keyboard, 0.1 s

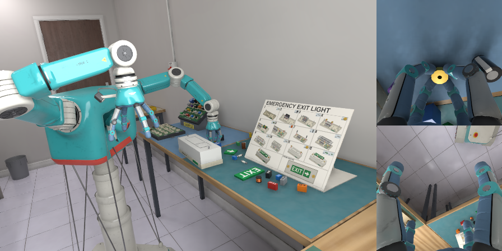R -175 175 699, 1 100 1, 77 -1 63, 126, tips 0 -73 123, 72 0 123, 0 72 123, -72 0 123. L 103 471 1414, -1 100 0, 51 0 86, 20, tips 0 18 123, 17 0 123, 0 -15 123, -16 0 123. Base. Camera 486, -3 25 97, 99 11 0

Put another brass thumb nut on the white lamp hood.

L> a1 r10 q1 x16
